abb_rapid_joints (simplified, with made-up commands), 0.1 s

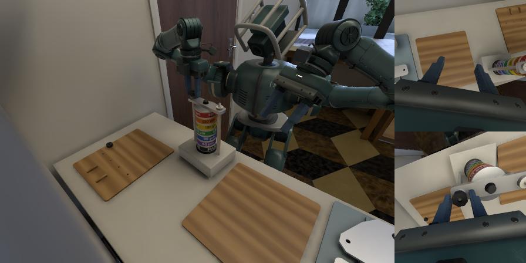R joints 136 41 -97 98 -52 107 -104, 376 -177 286, 0 0 -100, 27 96 0, 36. L joints 118 42 -76 95 -78 87 23, 492 128 321, 47 -34 -81, -59 -81 0, 63. Torso joints 242. Base. Camera 914 168 573, -69 -43 -59, -50 86 -4
T_ROB_R: MoveAbsJ [135.9,40.8,-97.3,97.9,-51.8,107.3,-103.5], v10, fine, tool0;
T_ROB_R: g_MoveTo 36.0;
T_ROB_L: MoveAbsJ [118.1,41.8,-75.7,95.1,-78.3,87.0,23.3], v10, fine, tool0;
T_ROB_L: g_MoveTo 63.4;
Set_torso [241.7];
Set_base [0.0,0.0,0.0];

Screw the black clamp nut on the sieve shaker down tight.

T_ROB_R: MoveAbsJ [135.8,40.8,-97.2,97.9,-51.8,107.4,-103.5], v10, fine, tool0;
T_ROB_R: g_MoveTo 16.0;
